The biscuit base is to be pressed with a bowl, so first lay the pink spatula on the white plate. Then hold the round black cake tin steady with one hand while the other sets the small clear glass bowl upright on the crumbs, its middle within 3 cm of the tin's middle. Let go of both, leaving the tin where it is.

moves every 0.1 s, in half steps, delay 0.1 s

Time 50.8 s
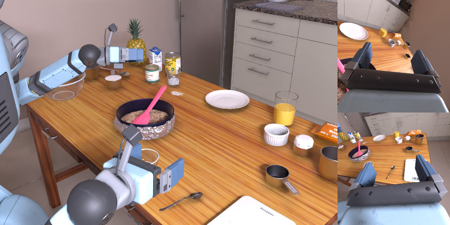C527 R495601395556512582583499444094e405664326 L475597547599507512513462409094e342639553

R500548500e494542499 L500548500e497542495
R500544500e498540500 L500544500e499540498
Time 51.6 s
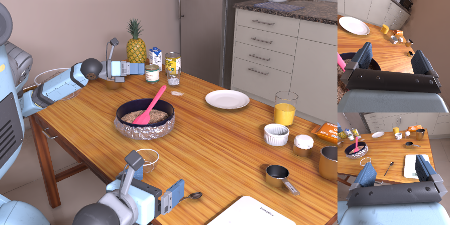C527 R495612395556512582583499444094e405678326 L476608547599507511513462409094e342652554

hold
L502504500500500502500
L506512501499498506500
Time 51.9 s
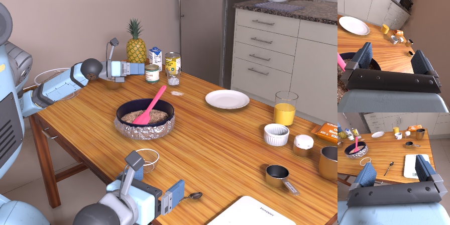C527 R495613395556512582583499444094e405678326 L476609547599507511513462409094e342652554

L515530506494496515500
L522550511492492525500e525488526
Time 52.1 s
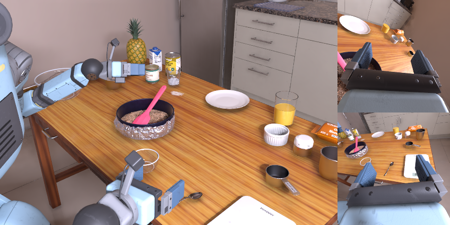C527 R495613395556512582583499444094e405678326 L476610547599509512515461409094e343652554

L527566518490486535500e533482536
L525578524490480543500e541478542
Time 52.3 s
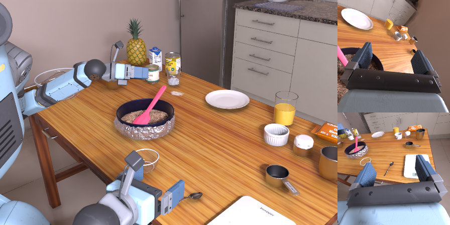C527 R495613395556512582583499444094e405678326 L479615548597518514521460411094e345651557

L518586529491472547500e549472546
L508584535493466548500e552468549
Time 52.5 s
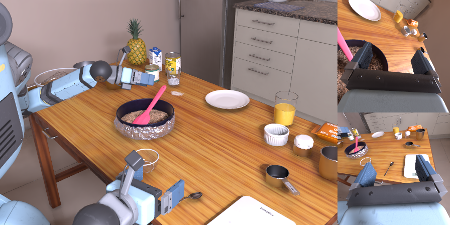C527 R495612395556512582583499444094e405678326 L482624551592534520534461414094e350649561

L500576543497462547500e553464547
L491566547504458544500e553460545
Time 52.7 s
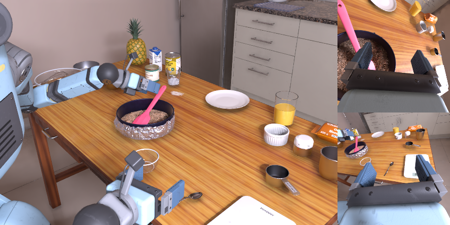C527 R495613395556512582583499444094e405678326 L483633554581551530551466421094e355645566

L481550547507456539500e550460542
L475534546511458531500e543464535
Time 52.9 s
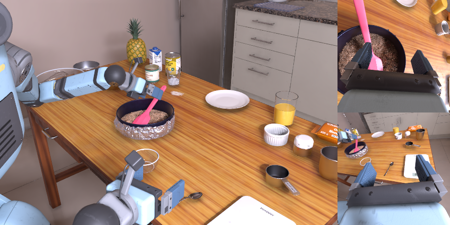C527 R495612395556512582583499444094e405678326 L482641560565563543568477430094e361641571

L476520540513464524500e537468527
L481510530510470517500e528472523
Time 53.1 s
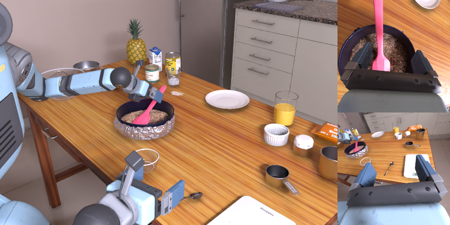C527 R495613395556512582583499444094e405678326 L479645565549568555580489442094e366637575

L487506520507480512500
L494502509505492505500
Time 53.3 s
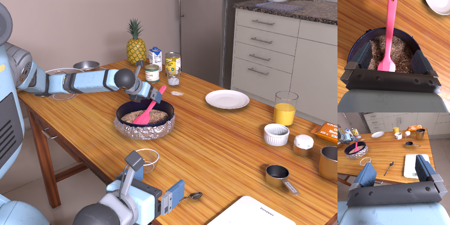C527 R495613395556512582583499444094e405678326 L477646569538568563587497451094e369634578

hold
hold
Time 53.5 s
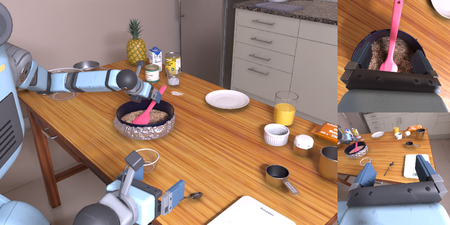C527 R495613395556512582583499444094e405678326 L476647570534567566589500454094e370633578

hold
L503514505500498500460
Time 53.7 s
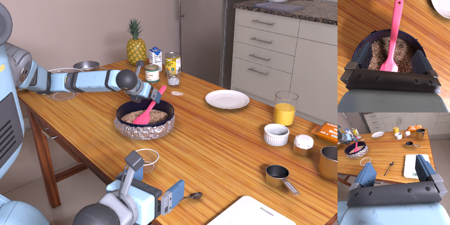C527 R495613395556512582583499444094e405678326 L476646570534567566589500454094e370633578

L504530509500498500460
L506542512500498500460
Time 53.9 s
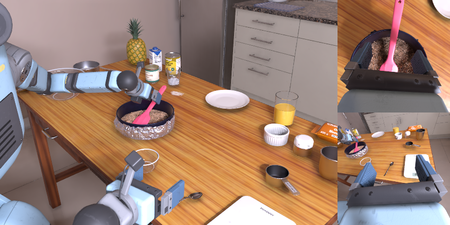C527 R495613395556512582583499444094e405678326 L476649570533567566589500455088e370633578

L506548512500500500468
L506544512
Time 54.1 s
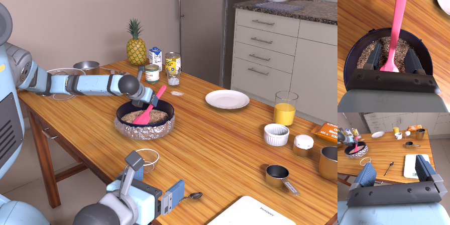C527 R495613395556512582583499444094e405678326 L477654572533567567590500456046e370634578

L504538509
L503526505
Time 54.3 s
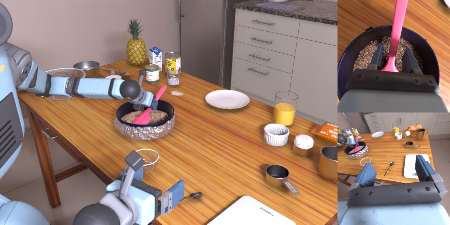C527 R495613395556512582583499444094e405678326 L478658573533567566590500456045e369635577

L501516502
L501508502
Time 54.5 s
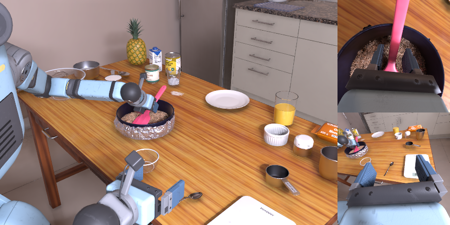C527 R495613395556512582583499444094e405678326 L478661573533567566590500455045e369636577

hold
hold
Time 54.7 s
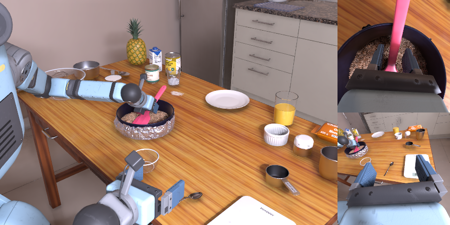C527 R495613395556512582583499444094e405678326 L478662574533567566590500455045e369636577

hold
L500500500500498500460
L500500500500498500460
L500500500500500500460
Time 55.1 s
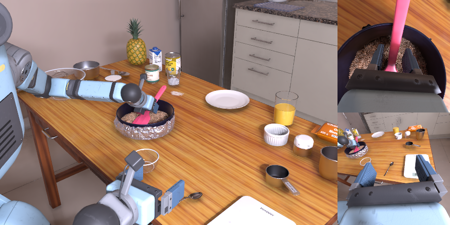C527 R495613395556512582583499444094e405678326 L478662574533567566590500456045e369636577

L500500500500500500470
hold
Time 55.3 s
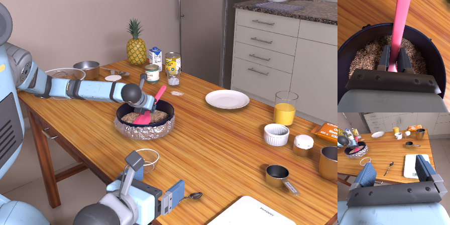C527 R495613395556512582583499444094e405678326 L478662574532567567590500456019e369636576

hold
hold
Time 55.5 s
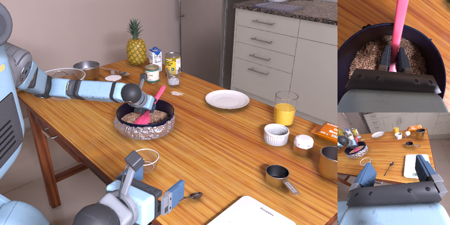C527 R495613395556512582583499444094e405678326 L478662574532567567590500456016e369636576

hold
hold
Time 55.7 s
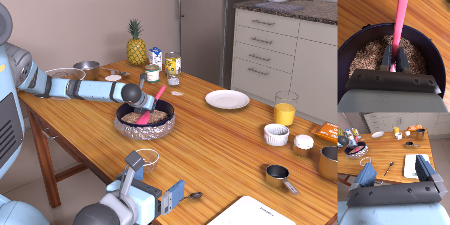C527 R495613395556512582583499444094e405678326 L478662574532567566590500456014e369636576

hold
L500492500
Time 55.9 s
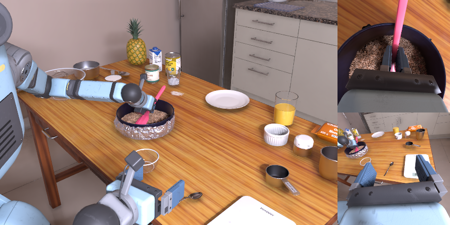C527 R495613395556512582583499444094e405678326 L478662574532567566590500456013e369636576

L500480500498502500500
L500462500498502501500
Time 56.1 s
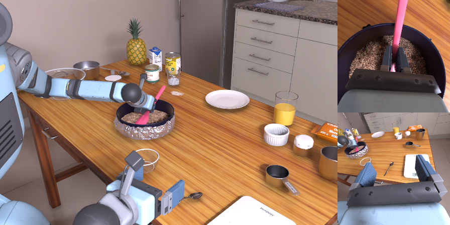C527 R495613395556512582583499444094e405678326 L478661574532567567590500456013e369636577

L504444501497504503500
L521426507495506503500e527480515
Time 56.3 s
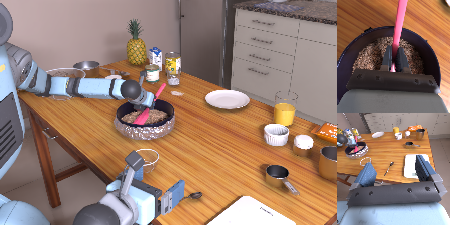C527 R495613395556512582583499444094e405678326 L478657574533568565589500455013e369634578

L542418516493506504500
L565436529493506504500
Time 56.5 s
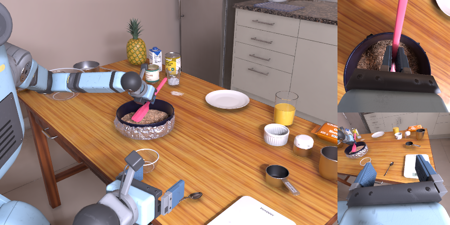C527 R495613395556512582583499444094e405678326 L480649574534570563588500453013e372632579

L584460538493508504500
L595484541493510504500e576462518
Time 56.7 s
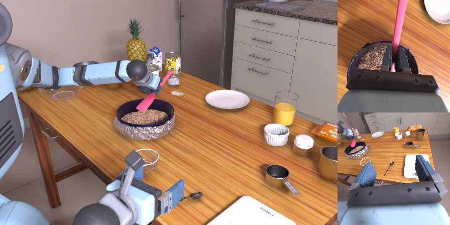C527 R495613395556512582583499444094e405678326 L487641577533572561587501451013e379628582

L599500542493510504500e576474507
L599508542493508504500e579490496
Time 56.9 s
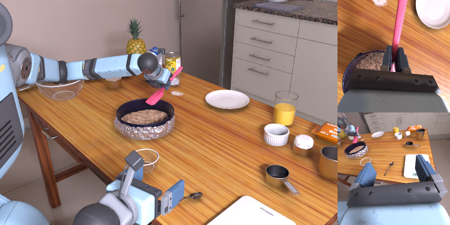C527 R495613395556512582583499444094e405678326 L497639582534575557586501448013e388623584

L599512542493508504500e582508484
L599514542493510504500e584522472
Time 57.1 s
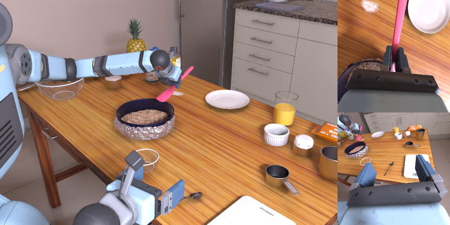C527 R495613395556512582583499444094e405678326 L508640587533577554584502446013e397622584

L601514542493510503500
L602514540493510503500
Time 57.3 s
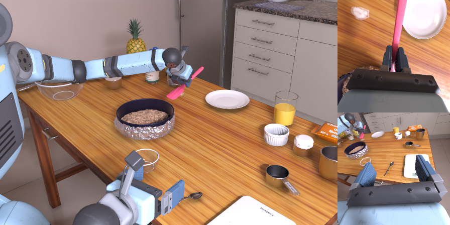C527 R495613395556512582583499444094e405678326 L519641592533579551582502443013e406624581

L600514538493508504500
L600514540493508504500
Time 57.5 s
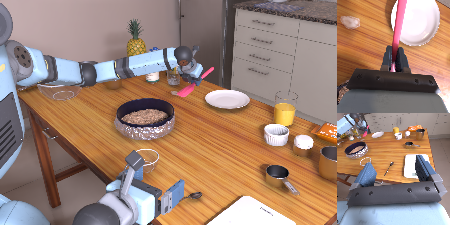C527 R495613395556512582582499443094e405678326 L530643597534581547580501440013e417626577

L600518540493510503500
L596528539495510503500
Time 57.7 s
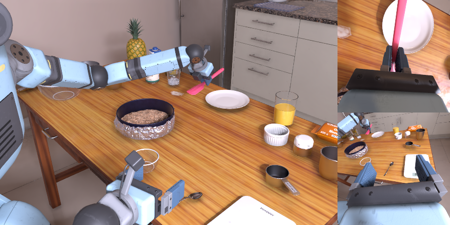C527 R495613395556512582582499443094e405678326 L541644601533584544578501438013e428626571

L590542535495508503500
L574558525495508503500
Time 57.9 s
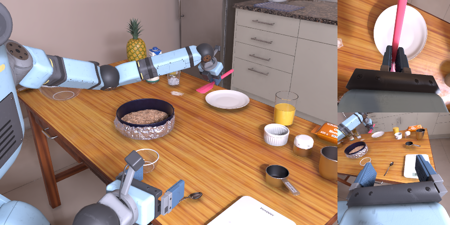C527 R495613395556512582582499443094e405678326 L552647606534585540576501435013e440623565

L554568517495506503500
L529566507497504503500
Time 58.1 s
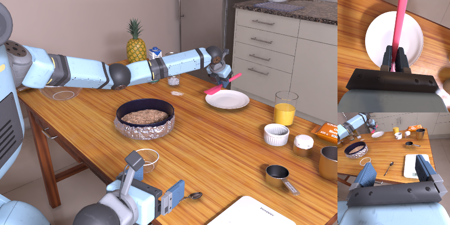C527 R495613395556512582583499444094e405678326 L560653609533587537574500433013e451619558

L512558501500504502500
L504546499
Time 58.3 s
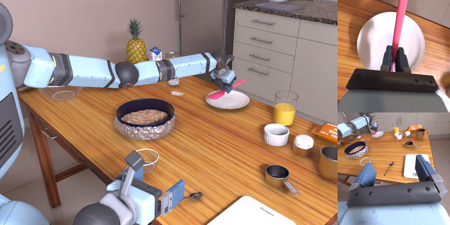C527 R495613395556512582583499444094e405678326 L564660611533588534573500432013e458616553

L500536498
L500524498
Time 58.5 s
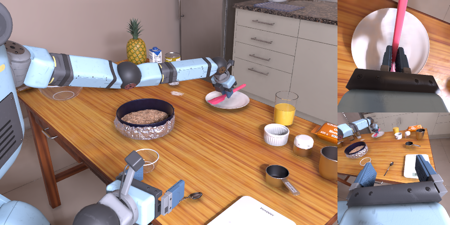C527 R495613395556512582583499444094e405678326 L564666611533588534572500431013e460616550

L500514498
L500506500
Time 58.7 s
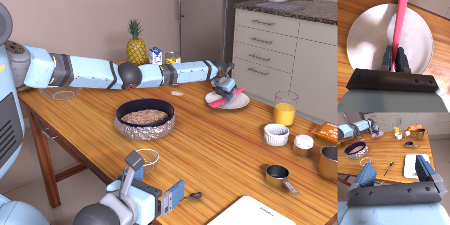C527 R495613395556512582583499444094e405678326 L564669610533588534572500431013e460616549

hold
hold
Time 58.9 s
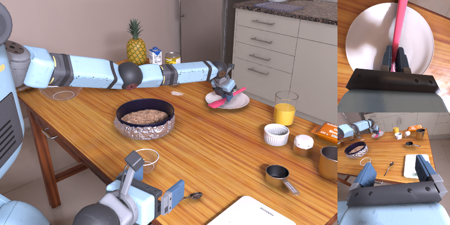C527 R495613395556512582583499444094e405678326 L564669610533588534572500431013e461615549

L500504500500500500527
hold
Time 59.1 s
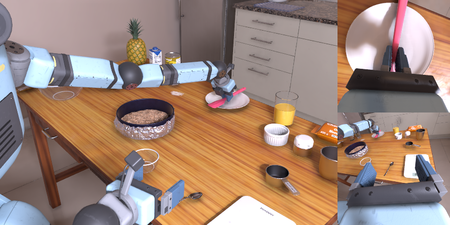C527 R495613395556512582583499444094e405678326 L564669610533588534572500431013e461615549

hold
hold
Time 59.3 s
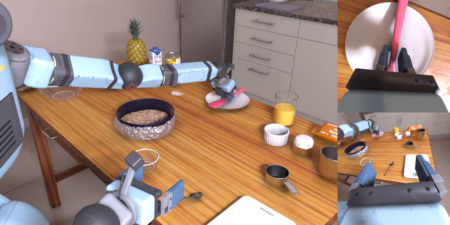C527 R495613395556512582583499444094e405678326 L564669610533588534572500431036e461615549

L500500500
hold
L500498500
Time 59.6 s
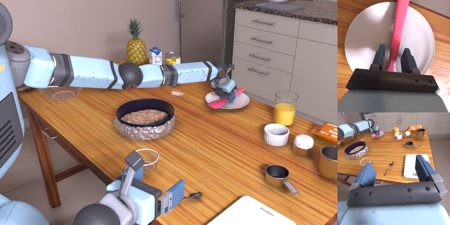C527 R495613395556512582583499444094e405678326 L564669610533588534572500431040e461615549

L500490500
L498478500
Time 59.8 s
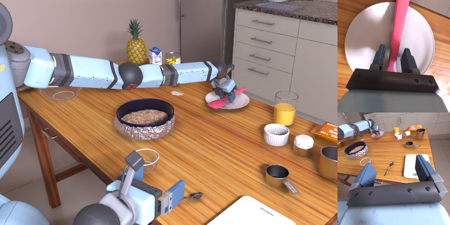C527 R495613395556512582583499444094e405678326 L564669610533588534572500431040e461615549

L497456497
L494436492
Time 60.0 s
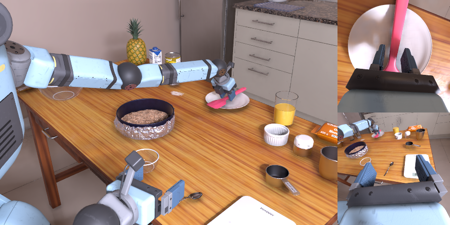C527 R495613395556512582583499444094e405678326 L564666610533588534572500431040e460616550

L483420484502502499500
L473412473
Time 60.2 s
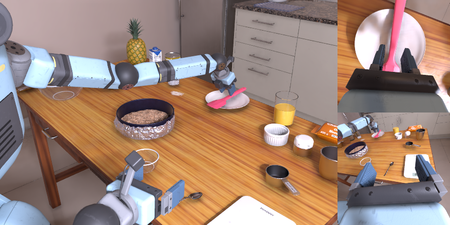C527 R495613395556512582583499444094e405678326 L563658609533588534572500431040e457617553

L460420460500504498500
R500500500 L447432447500504498500
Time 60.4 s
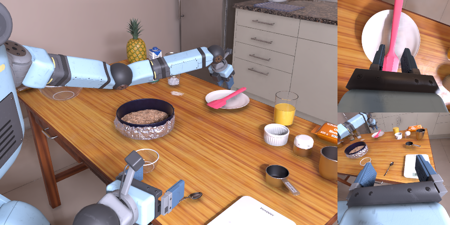C527 R495613395556512582583499444094e405678326 L559648605534587535572500430040e450619558

L436452438500504498500
L431470433500504498500e425526538
